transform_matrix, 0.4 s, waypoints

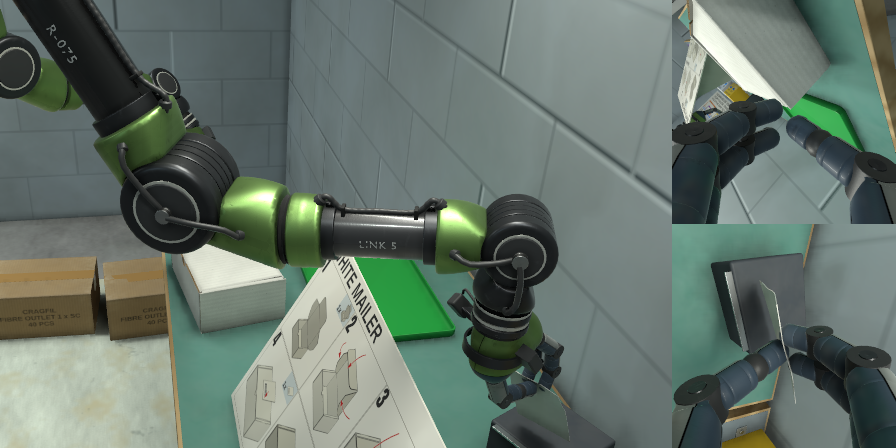R 527 -618 1007, 61 -1 -79, 79 -2 62, 0, tips 0 -5 144, 12 6 146, -12 10 145. L 556 159 933, -9 -88 -47, 76 24 -61, 3, tips 0 10 145, 12 -10 147, -12 -10 146. Base. Camera -118 -1009 1585, 57 68 -47, 78 -62 6
right matrix: 0.020 0.788 0.615 0.527 1.000 -0.018 -0.009 -0.618 0.004 0.615 -0.789 1.007; gripper: 0.000; thumb: 0.000 -0.005 0.144; index: 0.012 0.006 0.146; middle: -0.012 0.010 0.145
left matrix: -0.647 0.757 -0.093 0.556 0.412 0.244 -0.878 0.159 -0.641 -0.607 -0.470 0.933; gripper: 0.003; thumb: 0.000 0.010 0.145; index: 0.012 -0.010 0.147; middle: -0.012 -0.010 0.146
base: 0.000 0.000 0.000

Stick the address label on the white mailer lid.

right matrix: 0.020 0.788 0.615 0.528 1.000 -0.018 -0.009 -0.617 0.004 0.615 -0.788 1.008; thumb: 0.000 0.004 0.139; index: 0.012 -0.005 0.141; middle: -0.012 0.002 0.141
left matrix: -0.647 0.757 -0.093 0.555 0.411 0.244 -0.878 0.160 -0.642 -0.607 -0.469 0.933; gripper: 0.004; thumb: 0.000 0.011 0.145; middle: -0.012 -0.010 0.147
base: 0.000 0.000 0.001
